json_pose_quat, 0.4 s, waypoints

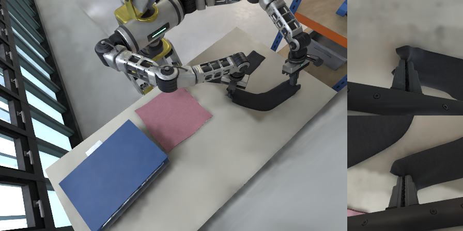R 452 136 43, 0 0 -100, 89 46 0, 3. L 617 382 43, 37 -4 -93, -12 -99 0, 3. Base. Camera 724 -338 883, -39 19 -90, 63 77 -11
{"right": {"position": [0.452, 0.136, 0.043], "rotation": [0.002, 0.519, 0.855, 0.000], "gripper": 0.003}, "left": {"position": [0.617, 0.382, 0.043], "rotation": [0.010, 0.980, -0.058, 0.190], "gripper": 0.003}, "base": [0.000, 0.000, 0.000]}

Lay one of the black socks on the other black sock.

{"right": {"position": [0.391, 0.115, 0.107], "rotation": [0.002, 0.479, 0.878, 0.001], "gripper": 0.006}, "left": {"position": [0.530, 0.379, 0.106], "rotation": [0.004, 0.982, -0.016, 0.190], "gripper": 0.006}}
